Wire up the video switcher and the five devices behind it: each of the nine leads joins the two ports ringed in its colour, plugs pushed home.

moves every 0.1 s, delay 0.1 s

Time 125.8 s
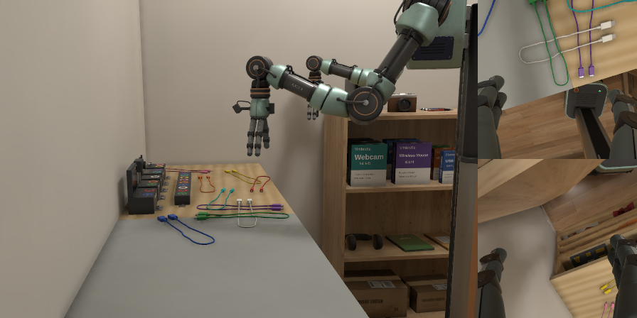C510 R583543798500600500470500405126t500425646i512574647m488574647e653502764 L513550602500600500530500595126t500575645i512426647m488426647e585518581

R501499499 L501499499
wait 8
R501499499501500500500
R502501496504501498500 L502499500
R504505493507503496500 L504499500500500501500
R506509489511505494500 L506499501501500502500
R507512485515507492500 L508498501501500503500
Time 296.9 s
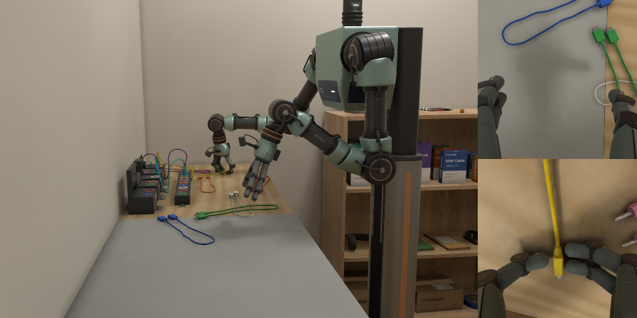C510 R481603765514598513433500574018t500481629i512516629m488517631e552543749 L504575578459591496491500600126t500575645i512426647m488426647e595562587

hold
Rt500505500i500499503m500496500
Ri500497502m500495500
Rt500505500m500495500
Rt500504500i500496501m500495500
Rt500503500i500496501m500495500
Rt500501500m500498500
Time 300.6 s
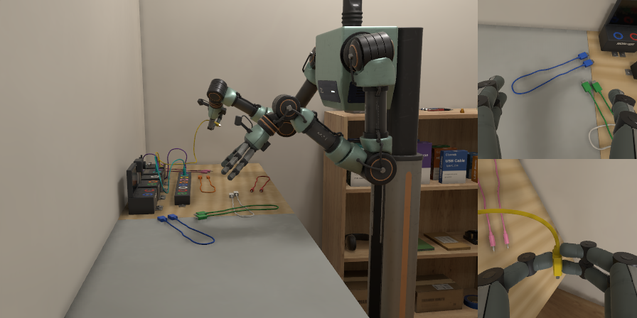C510 R469546775492562578548433558004t500489629i512510630m488510631e544544740 L487558576427568493491500600126t500575645i512426647m488426647e596562587

R491476508510523522500 L486484498499500512500
R491477508510523522500 L487485498499500511500
R490480509511523523500 L488486498499500510500
R490483509513523522500 L489487498499500510500
R490487508514523521500 L490488499499500509500
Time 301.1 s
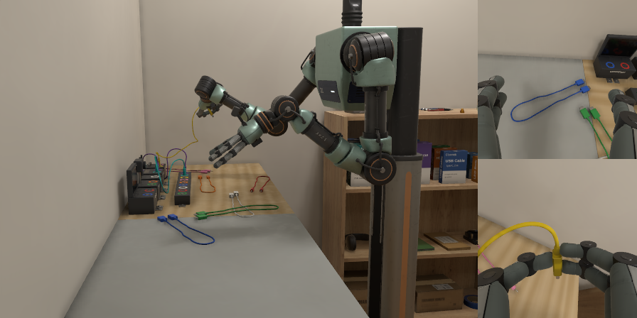C510 R464534780505545589587455518004t500489629i512510630m488510631e532541731 L479550576415552492491500600126t500575645i512426647m488426647e596562587

R490491508514522520500 L492490499499500507500
R492495507513519517500 L493491499500500506500
R494499505512515514500 L495493499500500505500
R497501503509510509500t500515490i500489494m500486492 L497495499500500503500
R499501502506507506500 L499496499500500502500
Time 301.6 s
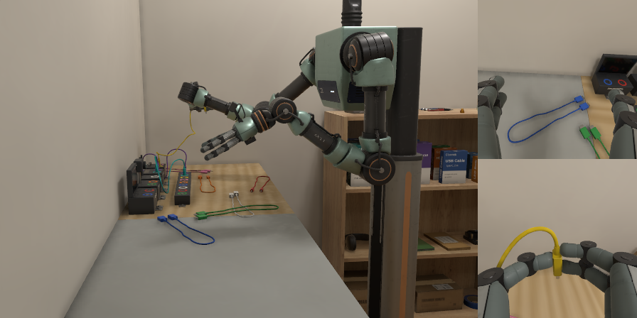C510 R460531784525528593596484479004t500489629i512510630m488510631e521534724 L475545575410542492491500600126t500575645i512426647m488426647e595562587

R500500501503503503500
hold
hold
hold
hold
hold
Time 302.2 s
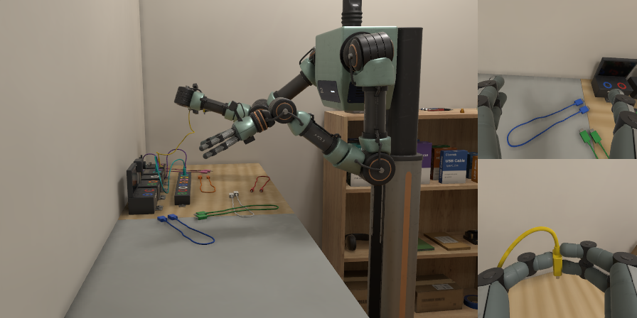C510 R459532784528526592596488474004t500489629i512510630m488510631e521533724 L474545575409541492491500600126t500575645i512426647m488426647e595562587

R502499500 L502499499
hold
R502499500500501501500
hold
hold
B500500501
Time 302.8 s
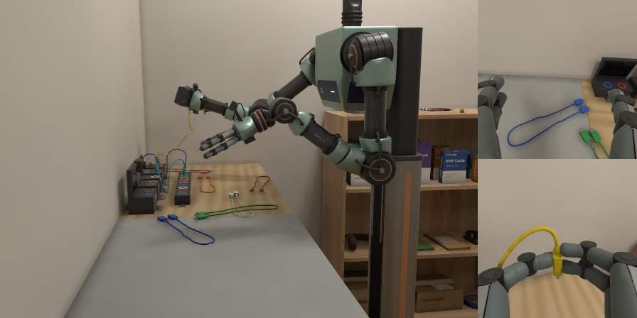C510 R459532785529526592596489473004t500489629i512510630m488510631e520533724 L474545575409541492491500600126t500575645i512426647m488426647e595562586

B497501509
B493501525
B488502543
B484502557
B481502565
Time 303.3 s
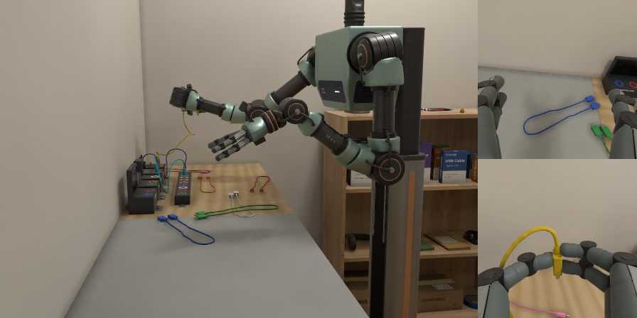C510 R449532768518526595598489484004t500489629i512510630m488510631e517533714 L487545561411541482480500598126t500575645i512426647m488426647e606562586

B480502567
B481502565
B484502557
B488501545
B493501529
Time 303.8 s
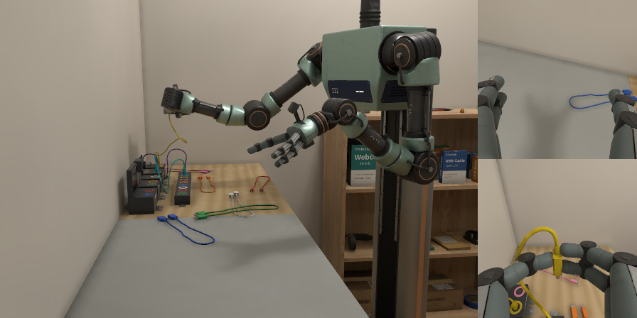C510 R436532732497526597599489506004t500489629i512510630m488510631e513533695 L518545539417541463459500591126t500575645i512426647m488426647e628562588

hold
hold
hold
hold
hold
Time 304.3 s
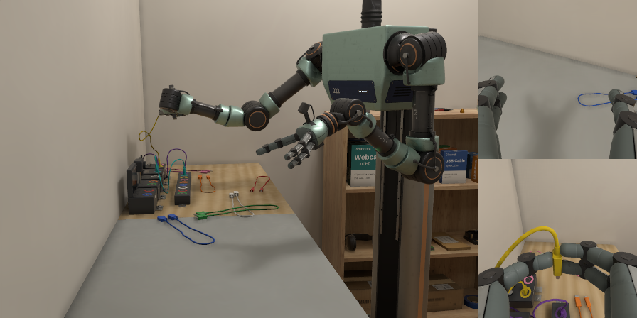C510 R434532729495526596599489508004t500489629i512510630m488510631e512533693 L520545537418541461457500591126t500575645i512426647m488426647e630562589

hold
hold
hold
hold
hold
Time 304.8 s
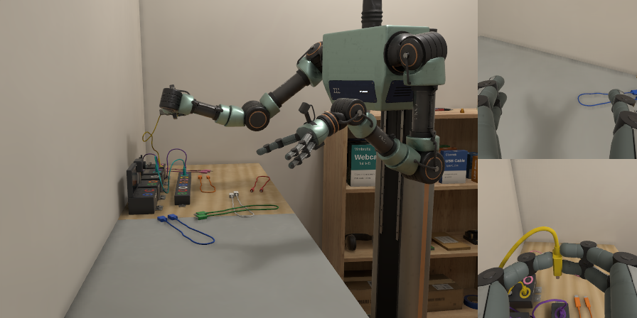C510 R434532729495526596599489508004t500489629i512510630m488510631e513533693 L520545537418541461457500590126t500575645i512426647m488426647e630562589

hold
hold
hold
R502500500 L501500500
R501504500e499505499 L501505500e499506500
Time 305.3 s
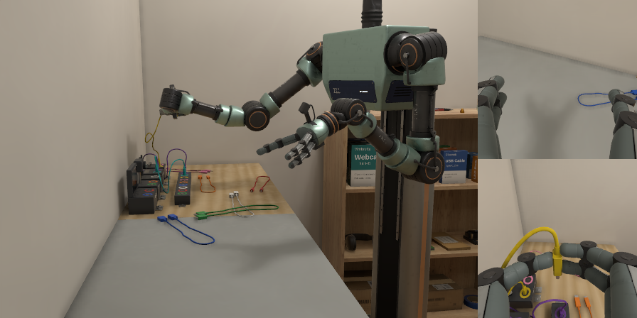C510 R435532729495526596599489508004t500489629i512510630m488510631e513533693 L520545537418541461457500591126t500575645i512426647m488426647e630562589

R501512500e499513499 L502513500e499514499
R501520500e499520499 L501521500e500521499
R501525500e500522499 L501525500e501522500
R501526500e500522499 L501526500e502522501
R502523500e500521499 L501523500e501521500
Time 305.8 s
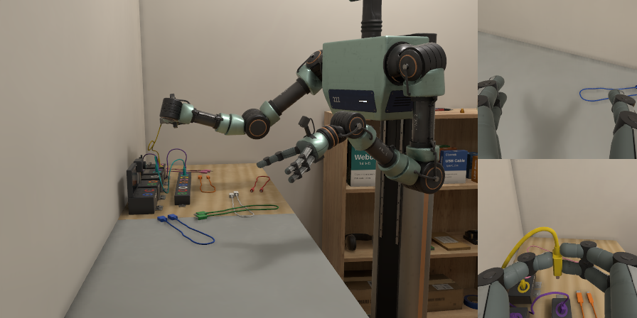C510 R434544729496526596599489508004t500489629i512510630m488510631e513543693 L520556537418541461457500591126t500575645i512426647m488426647e631572589

R502518500e500520499 L501519500e499520500
R502518500e499520499 L502519500e499521499
R501518500e499520499 L502519500e499521499
R501518500e499520499 L501519500e498522499
R501512500e498519499 L501513500e495521498
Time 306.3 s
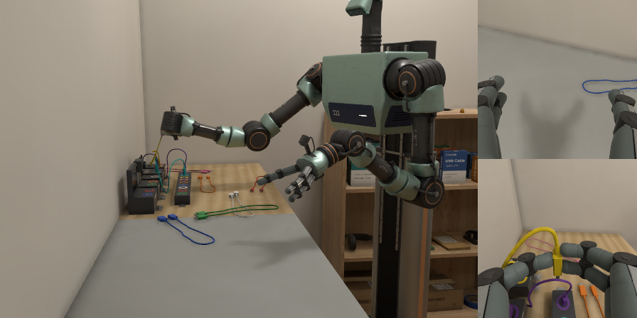C510 R434554729495526596599489508004t500489629i512510630m488510631e513554693 L520567537418541461457500591126t500575645i512426647m488426647e631583589

R502505500 L501506500e495513498
hold
hold
hold
R501500500
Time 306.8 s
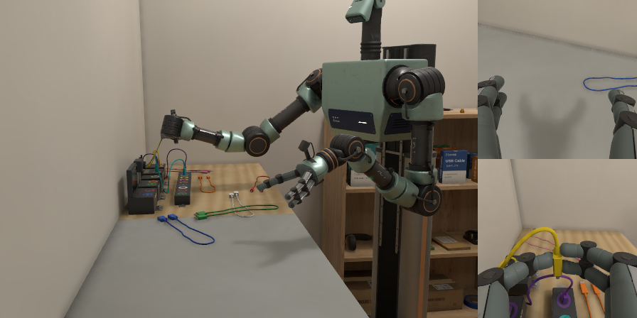C510 R435556729495526596599489508004t500489629i512510630m488510631e513557693 L520568537418541461457500591126t500575645i512426647m488426647e630586589

hold
R501499498501496500500
R502499496502492501500
R504499494504487501500
R505498491505482501500
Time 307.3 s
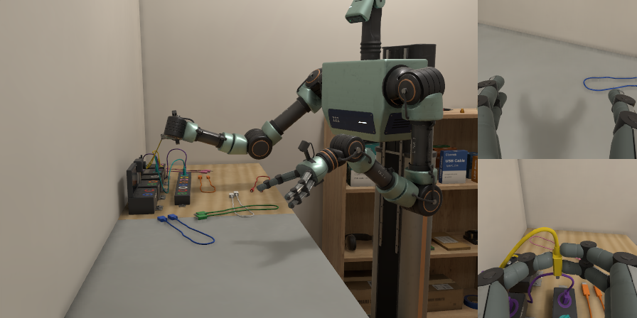C510 R435556727485523596598489518004t500489629i512510630m488510631e517562694 L520569537418541461457500590126t500575645i512426647m488426647e630586589

R506498487508475503500t500516489i500488493m500485491
R507498483511471505500
R508498480513468507500t500518487i500486492m500483490
R508497478514467509500t500520485i500484490m500482488
R508497479513468511500t500521484m500481488
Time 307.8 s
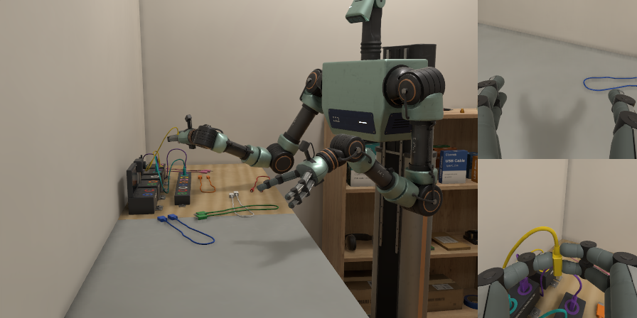C510 R437554718437502578577489563004t500489629i512510630m488510631e541578706 L520568537418541461457500591126t500575645i512426647m488426647e630586589

R507497478511468511500
R504498472510465508500
R500498466509465504500
R495501460508465501500
R491503457506464497500
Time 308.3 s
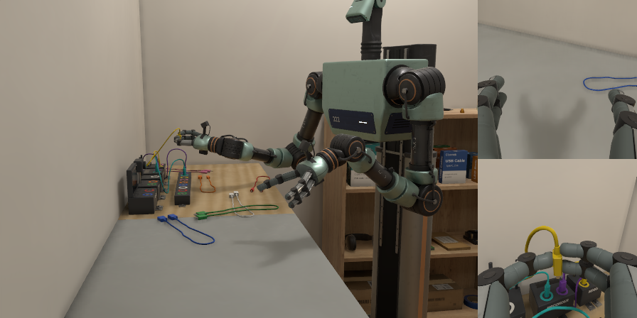C510 R437554700405483526529482594004t500489630i512510630m488510631e558576728 L520568537418541461457500591126t500575645i512426647m488426647e630586589

R488505460505464493500
R487504467503466491500
R488503476502468489500
R491502485501473487500
R495500490498479487500
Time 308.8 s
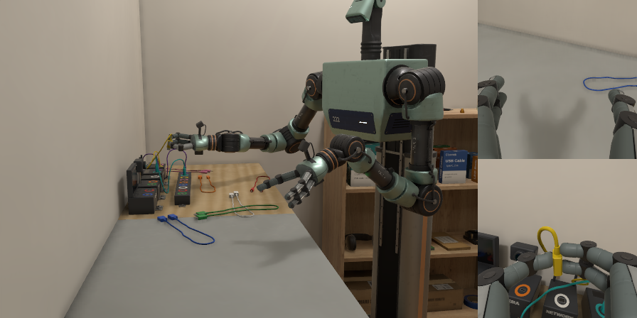C510 R431557683405500468469478592004t500489630i512510630m488510631e550557750 L520568537418541461457500591126t500575645i512426647m488426647e630586589

R497498491495483488500
R498498492495487491500t500518487i500486492m500483490
R500498493497490496500t500515489i500488493m500486491
R501499494499491499500
R502499496499492500500
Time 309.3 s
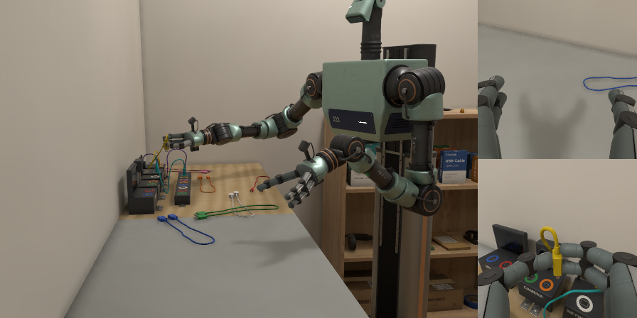C510 R430558678416509447446488583004t500489630i512510630m488510631e545548754 L520569537418541461457500591126t500575645i512426647m488426647e630586589

R503499498498494502500
R506500498498495503500
R507500498498496503500 Le500500500
R506499501497498504500
R506498506496502506500
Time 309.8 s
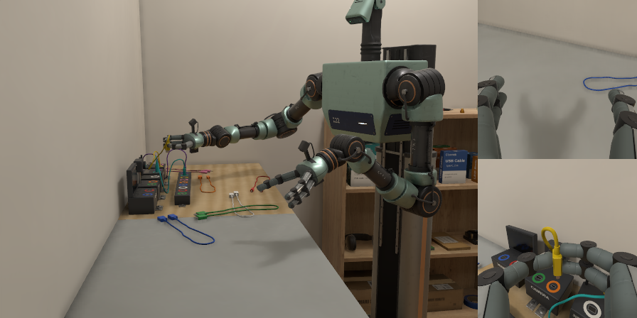C510 R431557678420503440440489579004t500489630i512510630m488510631e545548755 L520568537418541461457500590126t500575645i512426647m488426647e629586589

R509500509495505507500e510504502 Le500500500
R513499511495507508500
R514499516495512509500
R515496521495518510500
R518501523496523509500t500516489i500487493m500485491
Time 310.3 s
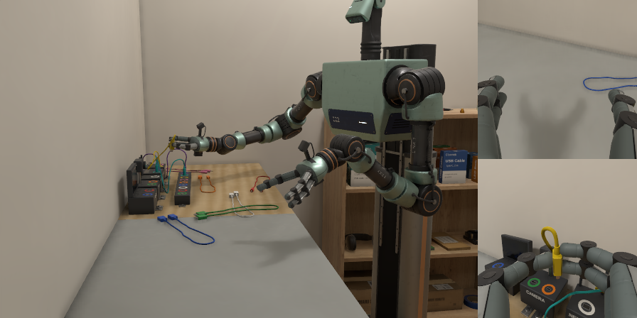C510 R436558684413487452454489588004t500489630i512510630m488510631e552550756 L520568537418541461457500591126t500575645i512426647m488426647e629586589

R517501521498526508500
R514501517499528507500t500518487i500486492m500483490
R511502514500530504500t500516489i500487493m500485491
R508502511500531501500
R505502508500531498500
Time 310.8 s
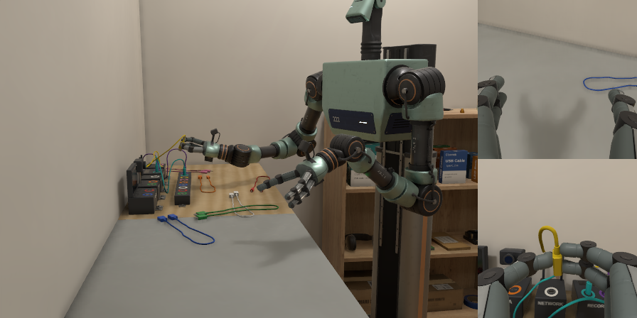C510 R442559695403477501504488599004t500489630i512510630m488510631e564571740 L520569537418541461457500590126t500575645i512426647m488426647e629586589

R503504508500532494500t500515489i500488492m500486491
R502506509498533490500
R501508511495532487500i500488493
R500509513492532486500t500516488i500487492m500485491
R499510515490533486500
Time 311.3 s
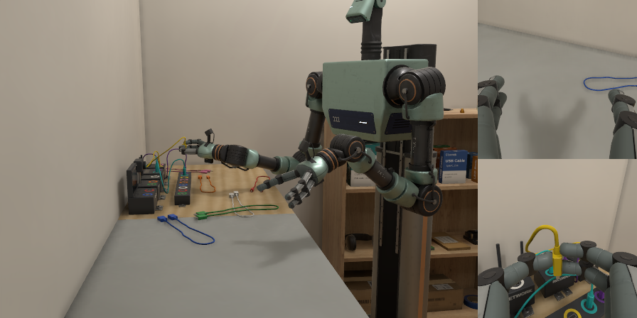C510 R443563702417497556556488582004t500489630i512510630m488510631e560584705 L520569537418541461457500590126t500575645i512426647m488426647e629586589

R499511516489533487500t500518487i500486491m500483490
R499511516489533489500t500520485i500484490m500482488
R499511516489534492500t500520484i500483489m500481488
R499510515491534495500
R499508513494532497500
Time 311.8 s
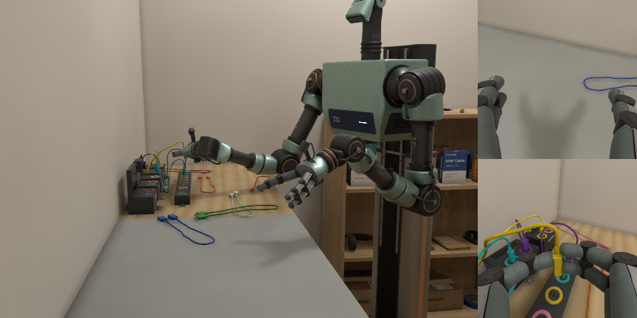C510 R443570710465522591592487538004t500489630i512510630m488510631e534575688 L520569537418541461457500590126t500575645i512426647m488426647e630586589

R500506511496530499500
R501510509498524500500
R501521505500513500500
R502528503500505500500t500518487i500486491m500483490
R502525501t500516489i500488493m500485491
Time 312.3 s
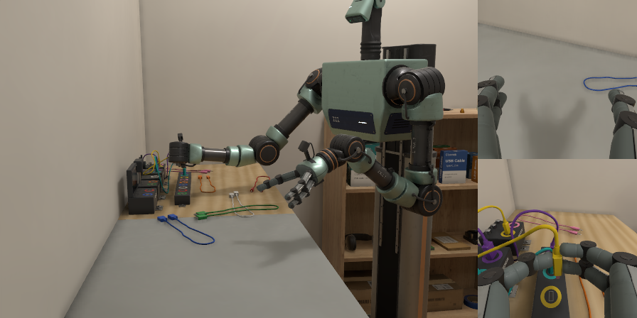C510 R443579714498524597599487505004t500489630i512510630m488510631e520564683 L520569537418541461457500590126t500575645i512426647m488426647e630586589

R501517500
R501507500
hold
hold
hold
hold
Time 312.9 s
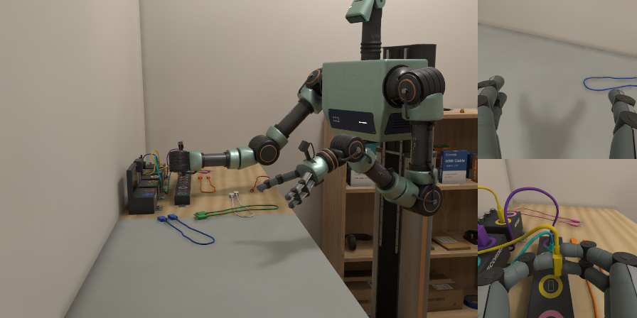C510 R444584714498525597599488505004t500489630i512510630m488510631e520564683 L520569537418541461457500590126t500575645i512426647m488426647e630586589

R500502499500499503500
R498506497500499506500
R498507496500499507500
R498506497500499506500
R500505498
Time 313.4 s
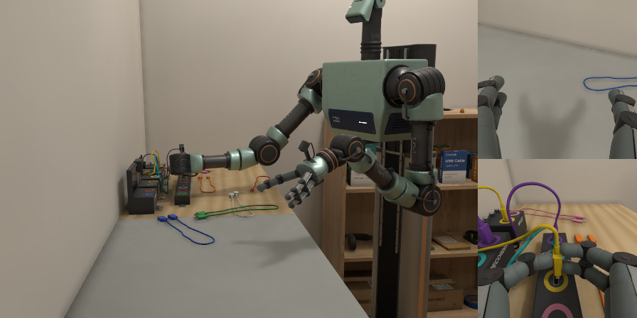C510 R442587713495525597600496507004t500489630i512510630m488510631e521564682 L520569537418541461457500590126t500575645i512426647m488426647e630586589

R501503499500499501500
R501502501
R501502502
R500503501
R500503500
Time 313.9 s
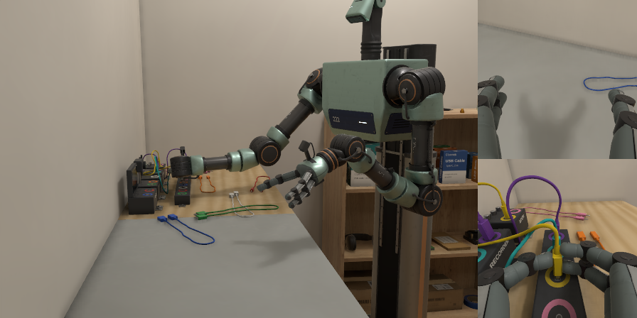C510 R442589713494524597600497507004t500489630i512510630m488510631e521565682 L520568537418541461457500590126t500575645i512426647m488426647e630586589

R501503500t500517487i500486492m500484490
Rt500519486i500485491m500482489
Rt500521483i500483489m500481487
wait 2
R501503500
R501505500
